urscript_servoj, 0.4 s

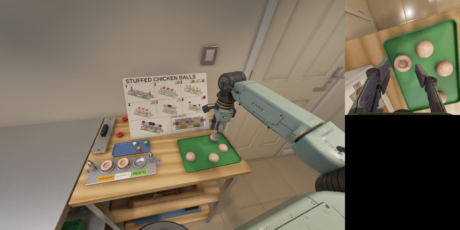R joints 89 105 -79 101 -73 98 -60, 620 -289 62, 0 0 -100, -96 27 0, 52. Torso joints 592. Base. Camera 242 -14 476, 79 -13 -60, -17 -99 0
servoj([1.5533, 1.8275, -1.3764, 1.7591, -1.2771, 1.7032, -1.0506])
rq_move(145)
set_torso([0.592])
set_base([0.000, 0.000, 0.0000])

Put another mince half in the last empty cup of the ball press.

servoj([1.5560, 1.7994, -1.4080, 1.7861, -1.3084, 1.6728, -1.0389])
set_base([0.000, 0.000, 0.0001])
